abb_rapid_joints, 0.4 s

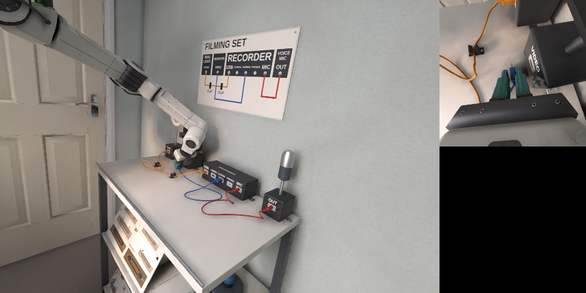R joints -22 74 121 54 -57 -78 40, 899 85 22, 14 63 -76, 99 -6 13, 17. Torso joints 525. Base. Camera 354 -712 383, 69 68 -25, 72 -69 12
MoveAbsJ [-21.9,74.2,120.6,54.4,-56.5,-77.6,39.8], vmax, fine, tool0;
g_MoveTo 16.6;
Set_torso [525.1];
Set_base [0.0,0.0,0.0];

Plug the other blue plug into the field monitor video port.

g_MoveTo 0.0;
Set_base [0.1,0.0,0.0];
